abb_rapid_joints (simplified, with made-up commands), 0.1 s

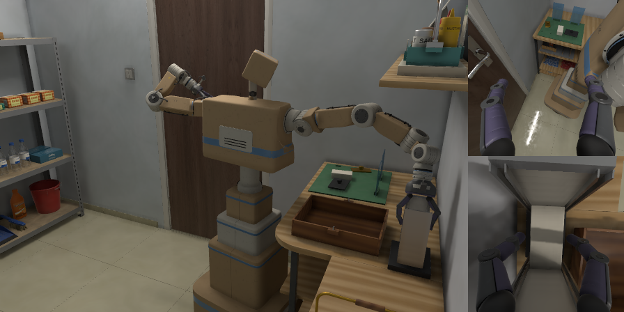R joints 25 114 -119 48 -27 52 -45, -192 -810 927, -37 -7 -93, -19 98 0, 70, tips 0 -44 146, 0 43 147. L joints 89 123 -33 126 -77 75 166, 165 365 1157, 36 -72 -60, -86 -50 7, 126, tips 0 75 146, 0 -74 147. Torso joints 440. Base. Camera -1440 -989 1554, 75 57 -33, 60 -80 -1
T_ROB_R: MoveAbsJ [24.6,113.5,-118.9,48.1,-26.5,52.0,-44.7], v10, fine, tool0;
T_ROB_R: g_MoveTo 69.9;
T_ROB_R: Set_thumb [0.0,-43.6,145.8];
T_ROB_R: Set_index [0.0,42.9,146.5];
T_ROB_L: MoveAbsJ [88.9,123.2,-32.6,125.9,-76.7,74.6,165.8], v10, fine, tool0;
T_ROB_L: g_MoveTo 126.1;
T_ROB_L: Set_thumb [0.0,74.6,146.0];
T_ROB_L: Set_index [0.0,-74.1,146.5];
Set_torso [440.0];
Set_base [0.0,0.0,0.0];

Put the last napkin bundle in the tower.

T_ROB_R: MoveAbsJ [22.6,114.9,-117.4,48.4,-26.8,53.2,-45.2], v80, fine, tool0;
T_ROB_R: g_MoveTo 70.2;
T_ROB_R: Set_thumb [0.0,-44.3,145.8];
T_ROB_R: Set_index [0.0,43.1,146.5];
Set_base [0.0,-0.2,0.0];
